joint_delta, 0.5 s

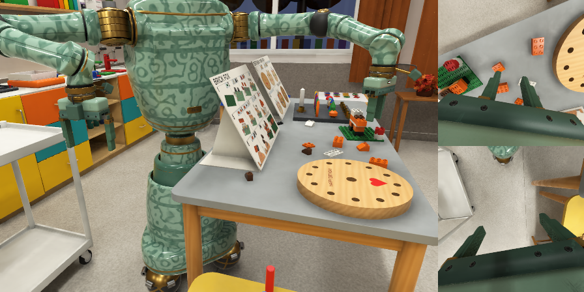R joints 111 91 -118 132 -129 92 -123, 335 -388 851, -1 0 -100, 68 74 0, 110. L joints 105 45 -112 61 -104 89 -4, 605 402 871, -1 0 -100, 14 -99 0, 41. Torso joints 263. Base. Camera 1125 -458 1110, -81 47 -35, 51 86 -1

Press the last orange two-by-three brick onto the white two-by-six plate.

B550447509
